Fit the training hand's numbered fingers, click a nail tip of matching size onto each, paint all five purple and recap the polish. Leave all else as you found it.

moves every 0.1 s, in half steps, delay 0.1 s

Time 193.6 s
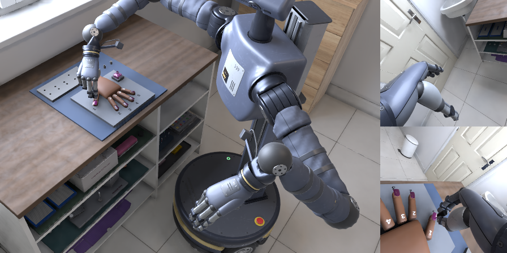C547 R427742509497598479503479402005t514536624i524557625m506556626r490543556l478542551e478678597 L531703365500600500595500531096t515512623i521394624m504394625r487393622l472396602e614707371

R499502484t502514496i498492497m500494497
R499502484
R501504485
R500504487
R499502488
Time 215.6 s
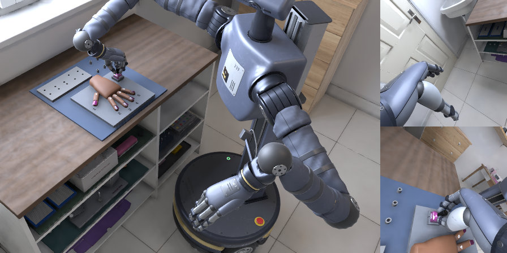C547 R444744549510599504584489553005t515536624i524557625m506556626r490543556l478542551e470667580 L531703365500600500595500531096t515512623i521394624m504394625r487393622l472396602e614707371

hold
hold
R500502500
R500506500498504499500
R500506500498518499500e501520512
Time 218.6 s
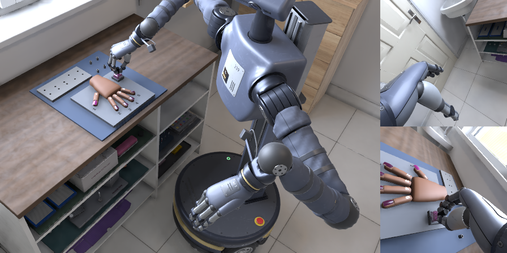C547 R445745551483599498407483468004t515538625i524557625m506557626r490543556l478542551e519684627 L531703365500600500595500531096t515512623i521394624m504394625r487393622l472396602e614707371

R500504496496590500500e390482448
R500504496498596499500
R500504496498594499500e380484413
R500504496498582499500e403486415
R499502497501566498500
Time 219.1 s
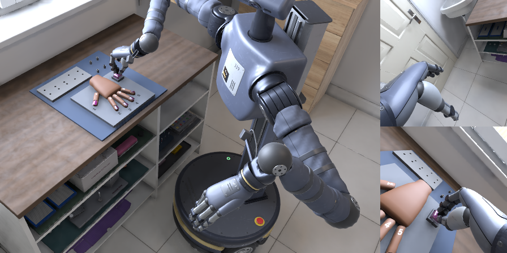C547 R445745550486599508414484548004t515538625i524558625m506556626r490543556l478542551e493680612 L531703365500600500595500531096t515512623i521394624m504394625r487393622l472396602e615707371

R498502499501550498500
R500504500500534500500
R500502500500516500500
hold
hold
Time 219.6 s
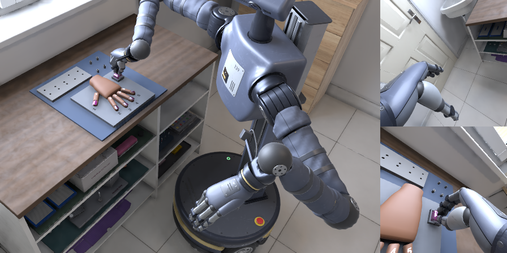C547 R445745550490599512434484574004t515537625i524557625m506556626r490543556l478542551e481680601 L531703365500600500595500531096t515512623i521394624m504394625r487393622l472396602e614707371

hold
hold
hold
hold
hold
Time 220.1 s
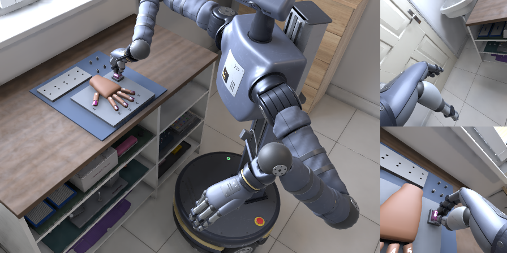C547 R445745550490599512434484574004t515537625i524557625m506556626r490543556l478542551e481680601 L531703365500600500595500531096t515512623i521394624m504394625r487393622l472396602e614707371

hold
hold
hold
hold
hold
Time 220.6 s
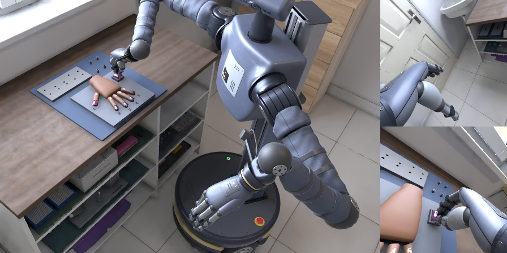C547 R445745550490599512434484574004t515537625i524557625m506556626r490543556l478542551e481680601 L531703365500600500595500531096t515512623i521394624m504394625r487393622l472396602e614707371

R499500502493500497500t501509497i498493498m500496498
R498496504486496491500t500502499i499498499m500499499
R497496505485482491500t500499500i500501500m500501500e535492539
R498498504486466491500t500498500i500502500m500502500
R501498503492448494500t500497500i500504500m500504500
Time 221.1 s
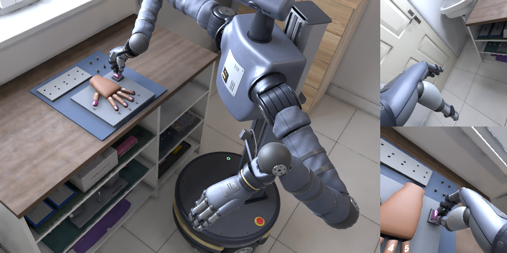C547 R445745550495600502427495568007t515536625i524559625m506557626r490543556l478542551e486679606 L531703365500600500595500531096t515512623i521394624m504394625r487393622l472396602e614707371

R501500503499432497500t500495500i500504500m500505500
R501500503502416501500t500495500i500505500m500505500r500500503l501498503
R499500502502406501500t500497500r500498506l500498505
R501498503502406501500i499500500r500496505l500499504
R499498502501410503500r500498505
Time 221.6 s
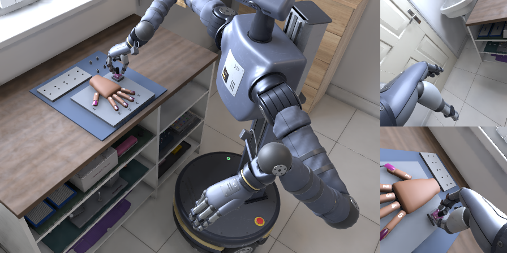C547 R445745550498600499400498501019t515530625i524565625m506563625r490542560l478540555e504681621 L531703365500600500595500531096t515512623i521394624m504394625r487393622l472396602e614707371

R499500502501416503500r500499504l500500502
R499500502501424503500r500501503
R497500501502430501500r500500502
R497500501502430501500l501500502
R497500501502430501500r500500501
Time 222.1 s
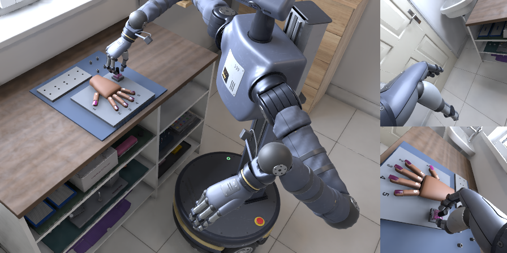C547 R445745550497600499425498434018t515530625i523563625m506564625r490540565l478540557e516683626 L531703365500600500595500531096t515512623i521394624m504394625r487393622l472396602e614707371

R497500501502428501500
R498498499502424501500
R500498500502422501500e455486479 Le500498500
R501500498502414501500
R498498499504406502500
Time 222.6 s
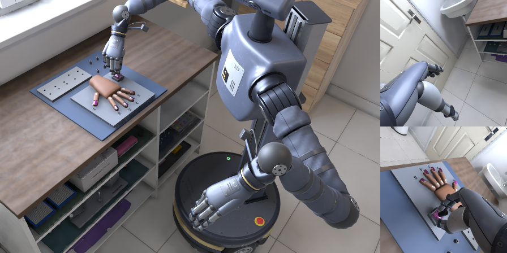C547 R445745551497600499486499401018t515530625i523563625m506564625r490540566l479540559e509681623 L531703365500600500595500531096t515512623i521394624m504394625r487393622l472396602e614707371

R499502497504402502500
R497500496502402501500
R499500497502400501500
R501500498504400502500e434490438
R501502498506402501500
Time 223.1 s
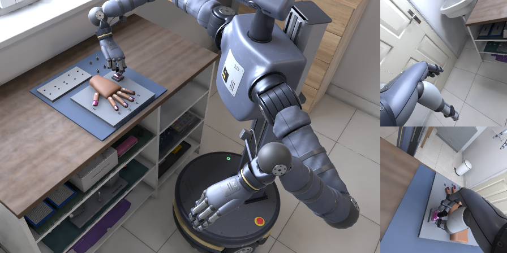C547 R444745550497600498571501430018t515530625i523563625m506564625r490540566l479540559e490679610 L531703365500600500595500531096t515512623i521394624m504394625r487393622l472396602e614707371

R499500497506402501500e448488438
R498500499504410502500
R500500500502424501500
R502500501502440501500
R500500500504456502500e486490478
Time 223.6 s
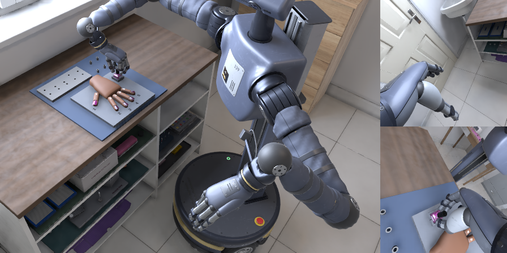C547 R444745550497600498600503509018t515530625i523563625m506564625r490540566l479540559e477677595 L531703365500600500595500531096t515512623i521394624m504394625r487393622l472396602e614707371

R500500500502474501500
hold
R500500500
hold
hold
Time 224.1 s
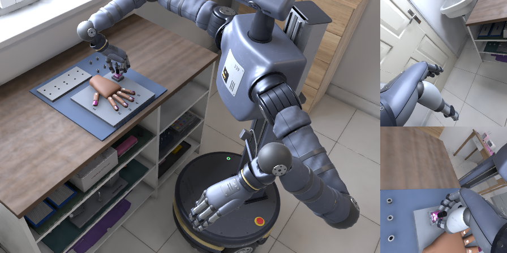C547 R444745550497600499598503520018t515530625i523563625m506564625r490540566l479540559e476676593 L531703365500600500595500531096t515512623i521394624m504394625r487393622l472396602e614707371

hold
hold
hold
hold
hold
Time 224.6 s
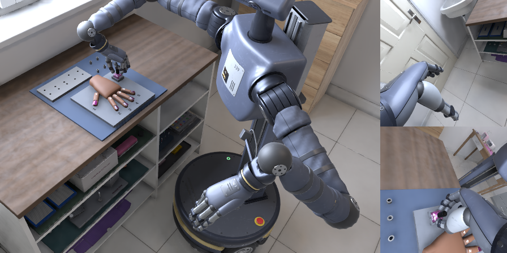C547 R444745550497600499598503520018t515530625i523563625m506564625r490540566l479540559e476676593 L531703365500600500595500531096t515512623i521394624m504394625r487393622l472396602e614707371

hold
hold
hold
hold
hold
